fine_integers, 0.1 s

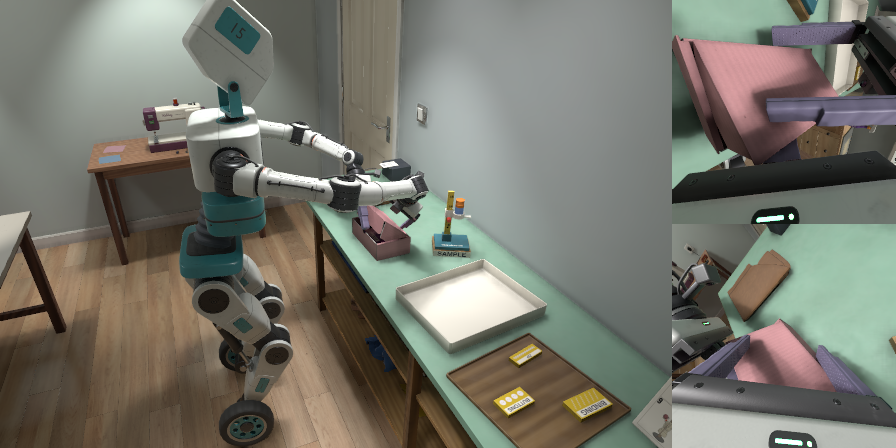R 572 -34 100, -11 70 -71, 65 -49 -58, 124. L 477 -67 85, -1 -72 -70, 23 -68 70, 0. Base. Camera 87 -1450 896, 18 85 -49, 98 -21 -2
57174,-3373,10019,-21989,-8763,-2219,12383,47748,-6667,8507,23291,2621,-1284,0,0,0,0

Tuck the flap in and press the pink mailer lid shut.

57003,-3487,8747,-22266,-9001,-2133,12372,48154,-6562,8617,23415,2160,-154,0,3,2,2
